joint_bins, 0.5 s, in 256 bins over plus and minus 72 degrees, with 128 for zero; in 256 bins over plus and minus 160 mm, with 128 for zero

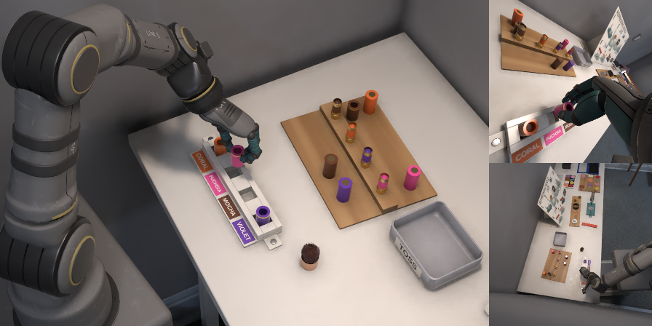R joints -33 16 -5 120 -45 56 124, 418 74 73, 0 0 -100, 41 -91 0, 14, tips 13 25 105, 20 51 105, 5 53 105. Torso joints 501. Base. Camera -61 -569 1107, 36 48 -80, 80 -60 1

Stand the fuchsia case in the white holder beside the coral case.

128 130 128 129 127 127 130 0 128 128 128 128 128 128 128 128 128 128 128 128 128
